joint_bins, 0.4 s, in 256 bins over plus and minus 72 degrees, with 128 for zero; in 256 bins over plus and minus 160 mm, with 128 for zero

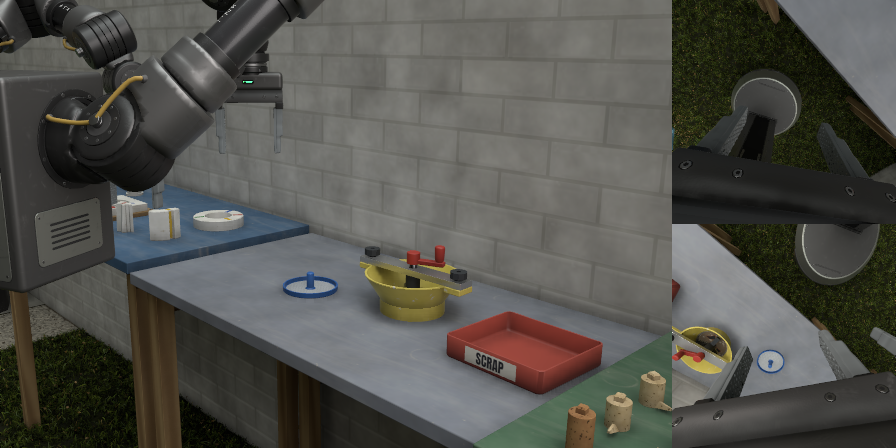R joints 147 38 -115 129 -72 42 148, 382 -256 338, 0 0 -100, -49 87 0, 80. L joints 122 -4 -96 116 -68 25 -140, 352 -29 232, 0 0 -100, 11 -99 0, 84. Torso joints 696. Base. Camera -670 -894 508, 88 40 -24, 42 -91 0

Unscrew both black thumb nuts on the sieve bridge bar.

107 114 120 104 132 113 130 106 123 133 115 109 128 127 122 107 128 128 128 128
